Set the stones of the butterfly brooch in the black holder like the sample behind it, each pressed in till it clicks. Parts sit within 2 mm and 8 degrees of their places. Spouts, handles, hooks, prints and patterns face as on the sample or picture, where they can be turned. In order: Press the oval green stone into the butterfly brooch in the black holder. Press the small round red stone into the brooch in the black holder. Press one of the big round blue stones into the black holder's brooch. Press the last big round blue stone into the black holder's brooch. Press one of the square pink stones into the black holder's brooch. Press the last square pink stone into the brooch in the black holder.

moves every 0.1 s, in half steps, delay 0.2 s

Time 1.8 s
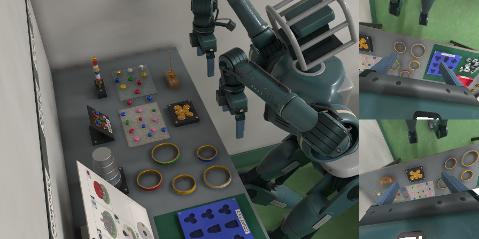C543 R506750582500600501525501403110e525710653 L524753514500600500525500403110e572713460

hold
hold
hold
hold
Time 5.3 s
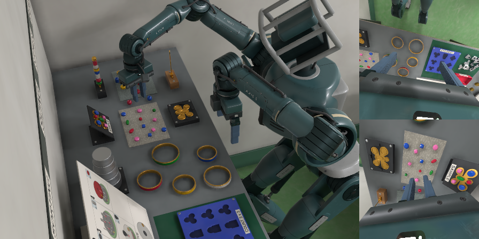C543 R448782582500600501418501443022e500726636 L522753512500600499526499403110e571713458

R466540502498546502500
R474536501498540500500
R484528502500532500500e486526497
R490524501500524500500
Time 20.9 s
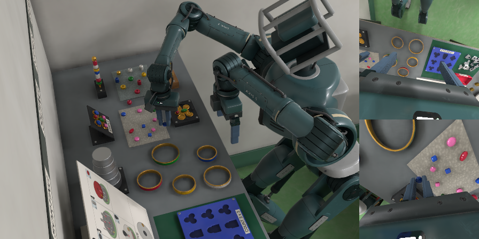C543 R474799573501600500401501513016e497736644 L522753512500600499526500403110e571713458

R553506545502448500500
R544520536500458500500
R524516520500476500500
hold
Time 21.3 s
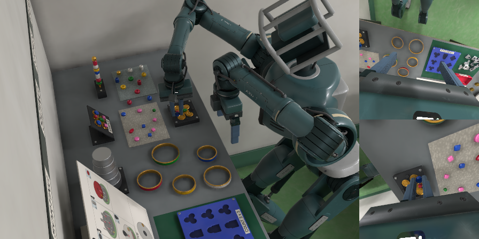C543 R484799581500600501402500479016e501738653 L522753512500600499526500403110e571713458

R500500500
R500500500500500500500e502494498
Re504492502
hold
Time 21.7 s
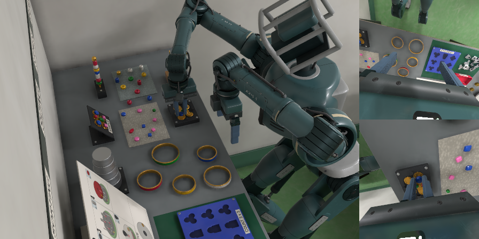C543 R486800583500600501404500473016e502739656 L522753512500600499526500403110e571713458

hold
R502506498
R504510496
R502512498
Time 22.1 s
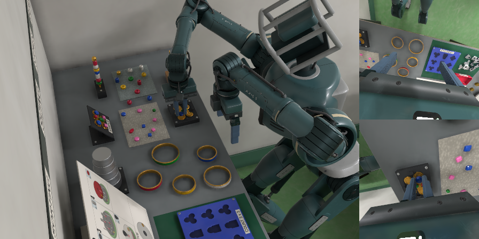C543 R486800583500600500404500472016e502738656 L522753512500600499526499403110e571713458

R500510500
R500512500
R500514500
R500518500
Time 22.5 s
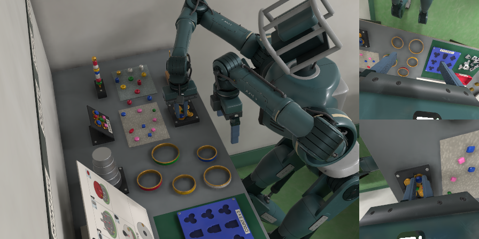C543 R487802582500600501404500472016e502739656 L522753512500600499526499403110e571713458

R500524500
hold
hold
hold
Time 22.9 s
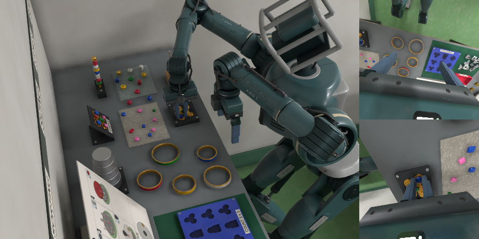C543 R487803582499600500404500473016e501739656 L522753512499600499526500403110e571713458

R500512500
R500504500500500498510
R500502500500500500506
hold
hold
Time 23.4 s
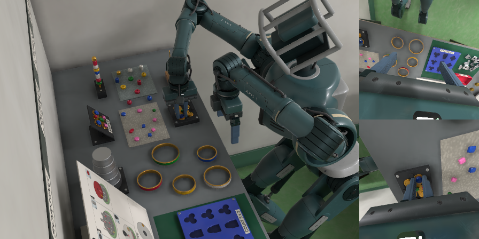C543 R487803582500600501404500473021e501740656 L522753512500600499526500403110e571713458

R500496500
R500484500
R496474500500500500506
R478478504
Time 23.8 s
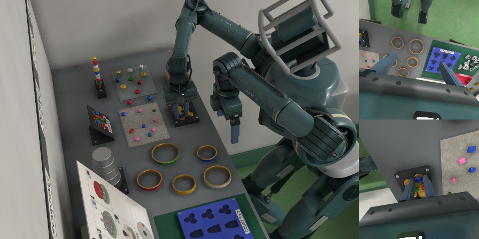C543 R487802582500600501404500473022e501740656 L522753512500600499526500403110e571713458

R455486509
R433492513
R417496517500498498500e491506489
R404502520e488506483
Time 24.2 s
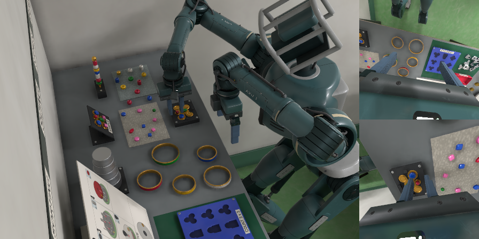C543 R478798584500600500404500473028e501740656 L522753512500600499526499403110e571713458

R394504521
R392506522
R393508519500498502500
R399512519
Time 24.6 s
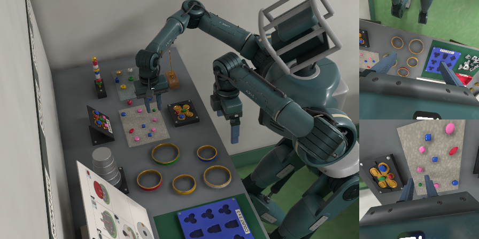C543 R457799588501600500404501472028e498742651 L522753512500600499526499403110e571713458

R409516518
R425518516
R443520512
R466514506
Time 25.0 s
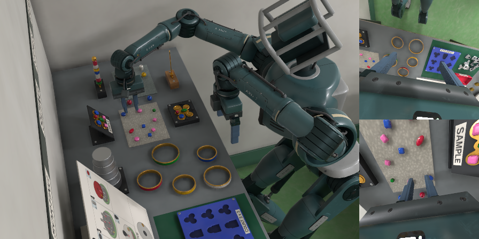C543 R439801591501600500404501471028e494745644 L522753512500600499526499403110e571713458

hold
hold
hold
R500506500
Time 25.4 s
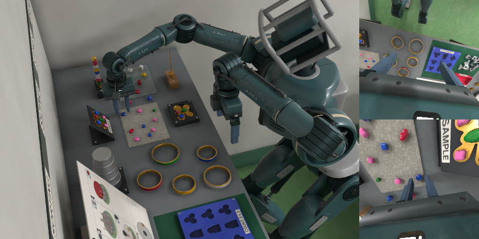C543 R433803592500600500404501471028e492748640 L522753512500600499526499403110e571713458

R500514498
R500514498
R500510500
hold
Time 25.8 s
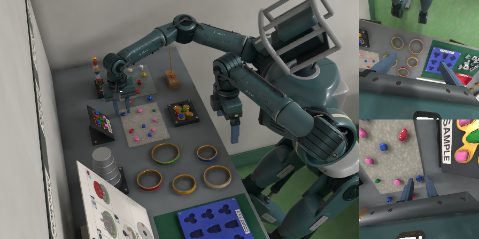C543 R433805592500600500404500471028e491749640 L522753512500600499526499403110e571713458

hold
R500500500500500500472
hold
hold
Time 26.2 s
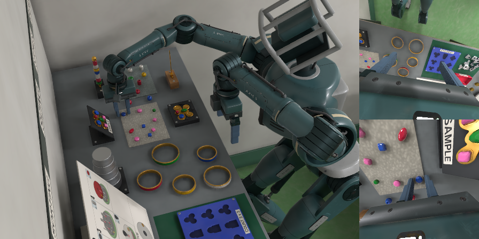C543 R433806592500600500404500471027e491749640 L522753512500600499526499403110e571713458

hold
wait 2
R500486500
R504472500
R520468500
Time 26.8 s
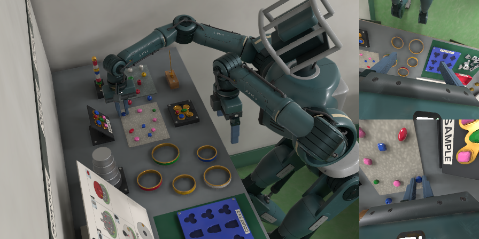C543 R433806592500600500404500471016e491748640 L522753512500600499526499403110e571713458

R540472502e517476530
R563478503e525474546
R577482506
R589488505
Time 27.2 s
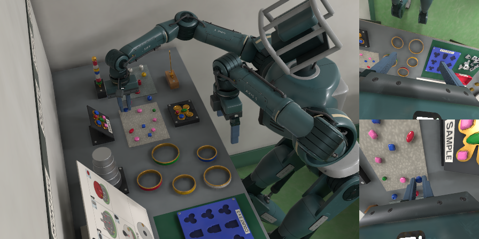C543 R437800592500600500404500471016e493745643 L522753512500600499526499403110e571713458

R595492504
R601496505
R601498505
R595502504e528496539
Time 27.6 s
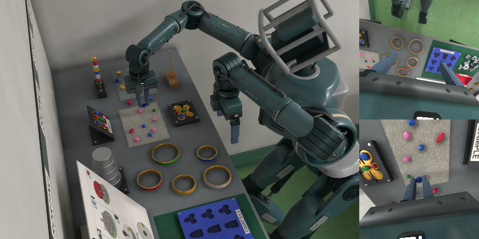C543 R458797594499600501404500471016e501742658 L522753512500600499526500403110e571713458

R585508505e526498533
R569514503e519502526
R553516502
R530510501500498498500
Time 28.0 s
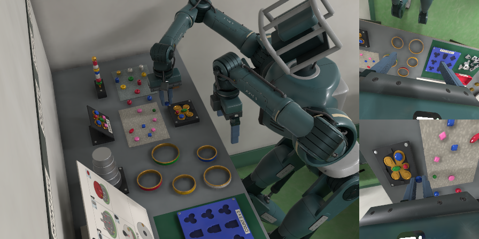C543 R475798595499600501404500471016e506742664 L522753512500600499526500403110e571713458

R510504501
hold
hold
R500504498
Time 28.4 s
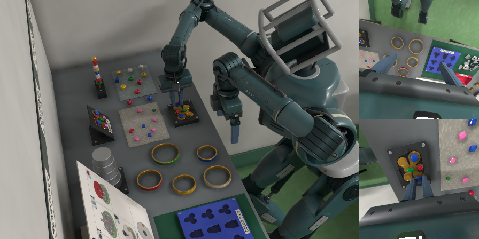C543 R483800595500600500405500470016e507743666 L522753512500600499526500403110e571713458

R500508498
R500510498
R498512498
R498512500
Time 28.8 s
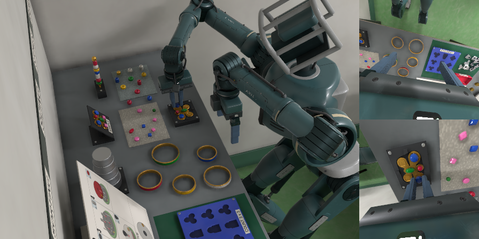C543 R483801595500600500405501470016e507743666 L522753512500600499526499403110e571713458

R500514500
R500518500
R500524500
R500524500
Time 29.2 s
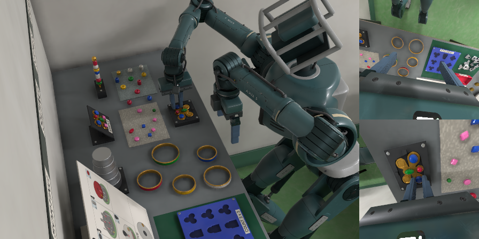C543 R483802595500600500405500470016e507744666 L522753512499600499526500403110e571713458

hold
hold
R500512500
R500502500500500498510
R500500500498500500506
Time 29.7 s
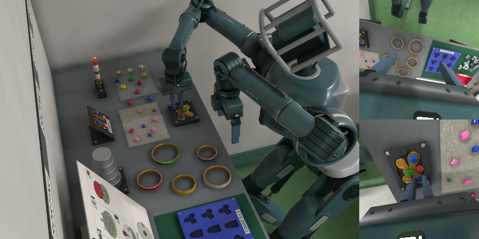C543 R483802595500600500405500470016e507744666 L522753512499600499526500403110e571713458

R500500500498500500500
hold
R500496500
R500486500
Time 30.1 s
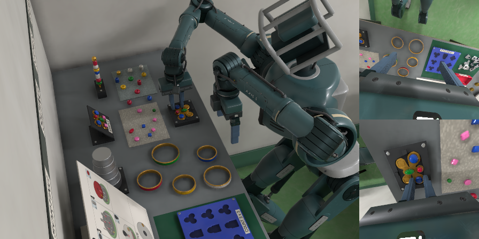C543 R483802595500600500405500470022e507744666 L522753512500600499526500403110e571713458

R498474498500504500500
R486476485500518500497
R477486472500536500500e484478467
R466494459502552500500e477474452
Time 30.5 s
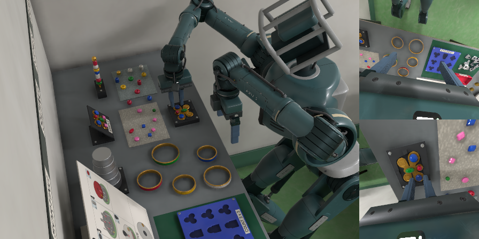C543 R482799594500600500404500473022e507743666 L522753512500600499526499403110e571713458

R457498450500564500500e472476443
R452504443500574500500
R449508441500578500500
R449512441500578500500
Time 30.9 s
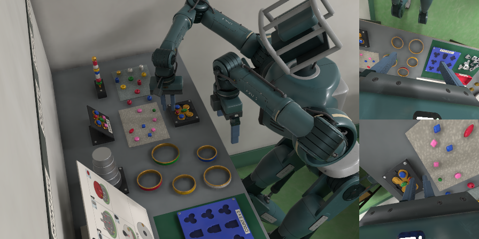C543 R474798585501600500401501513019e503738657 L522753512500600499526499403110e571713458

R454514447500572500500
R461518456500560502500
R470520465500546502500
R484514482500526502500
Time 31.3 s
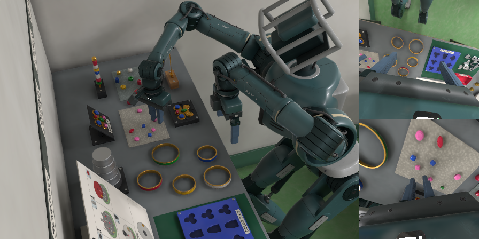C543 R464800573501600500422501562019e496737643 L522753512500600499526499403110e571713458

R495506492
hold
R500500500
R500500502500496500504
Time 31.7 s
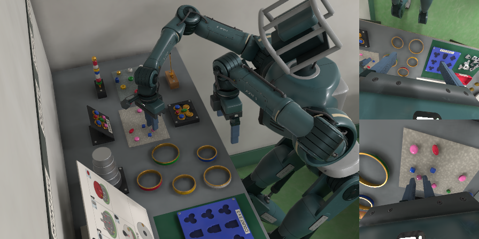C543 R462803570500600500433500574019e494737637 L522753512500600499526499403110e571713458

R500502502500484500500e502498502
R500504502500472500500
R500510500500466500500
R500516500500466500500
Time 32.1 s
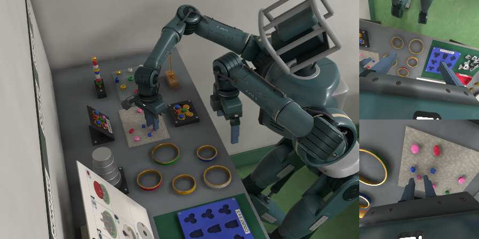C543 R462803570500600500426500567023e494737637 L522753512500600499526500403110e571713458

R500516500500478500500
R500510500
hold
hold
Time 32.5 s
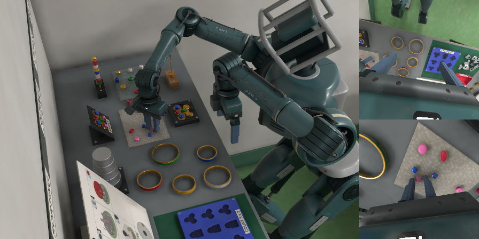C543 R462806570500600500416500554023e494739637 L522753512500600499526500403110e571713458

R500500500500500500477
hold
hold
hold
